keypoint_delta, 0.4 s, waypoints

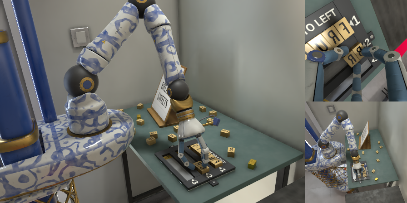R 120 487 661, 22 87 -44, -58 -24 -78, 33, tips 0 -25 146, 18 10 144, -23 16 146. Base. Camera 523, -3 36 93, 100 8 0

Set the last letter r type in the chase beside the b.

R500495501504501504496498494t500495501i501501500m496500500 B500500500
